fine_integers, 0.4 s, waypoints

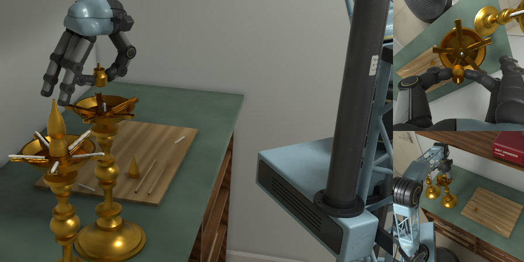R 320 529 376, 0 1 -100, -31 95 1, 23, tips 0 -25 157, 30 99 175, 0 21 159, -30 100 175. Base. Camera -689 796 756, 81 -39 -43, -42 -91 3
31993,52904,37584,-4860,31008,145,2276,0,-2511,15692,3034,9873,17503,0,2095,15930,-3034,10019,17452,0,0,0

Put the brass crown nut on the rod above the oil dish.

29568,53122,36400,-4687,31028,59,832,0,-1244,15091,3034,9917,17486,0,-52,14806,-3034,10087,17409,18,1,-5
